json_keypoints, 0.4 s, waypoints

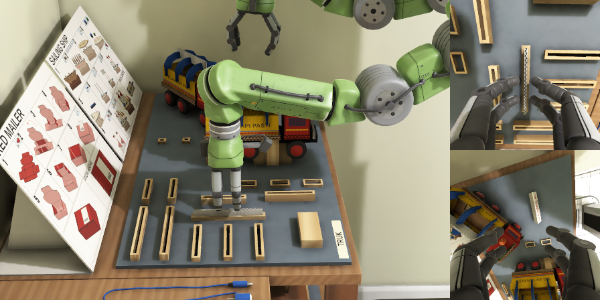R 475 -280 199, 9 0 -100, -97 21 -8, 70, tips 19 -43 147, 18 43 147, -18 43 146, -18 -42 147. L 540 231 53, -1 0 -100, 1 100 0, 18, tips 19 17 146, 18 -17 146, -18 -16 146, -18 17 146. Base. Camera 513 1531 833, 2 -89 -46, -100 -1 -3
{"right": {"points": [465.2, -279.7, 318.4, 519.1, -289.2, 202.6, 431.9, -270.4, 195.1], "thumb": [18.6, -42.6, 146.8], "index": [18.4, 43.0, 146.7], "middle": [-18.4, 42.7, 146.5], "ring": [-18.4, -42.4, 146.8]}, "left": {"points": [541.0, 231.8, 172.6, 539.9, 250.2, 52.6, 539.4, 212.6, 52.7], "thumb": [18.6, 16.6, 146.4], "index": [18.4, -17.0, 146.1], "middle": [-18.4, -16.3, 146.2], "ring": [-18.4, 16.5, 146.4]}, "base": [0.0, 0.0, 0.000]}

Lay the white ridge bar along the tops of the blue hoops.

{"right": {"points": [465.1, -279.8, 318.4, 519.0, -289.3, 202.6, 431.6, -270.4, 195.1], "thumb": [18.6, -42.8, 146.8], "index": [18.4, 43.4, 146.8], "middle": [-18.4, 42.6, 146.5], "ring": [-18.4, -42.8, 146.8]}, "left": {"points": [540.1, 232.7, 152.0, 539.5, 251.4, 32.0, 539.5, 213.6, 32.1], "index": [18.4, -17.1, 146.1], "middle": [-18.4, -16.4, 146.1], "ring": [-18.4, 16.2, 145.8]}, "base": [-0.1, 0.0, 0.000]}
